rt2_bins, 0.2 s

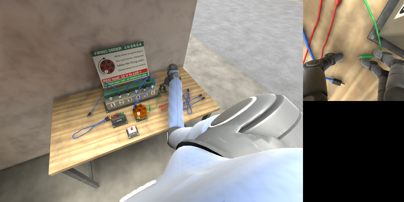R 671 -683 19, 0 5 -100, 99 14 1, 69, tips 0 -40 173, 15 68 176, -15 35 175. Base. Head -38 50. Camera 110 -51 901, 51 -40 -76, -62 -78 0

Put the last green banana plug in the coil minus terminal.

0 129 128 127 128 128 128 110 128 129 127 128 118 129 128 133 129 128 128 128 128 128
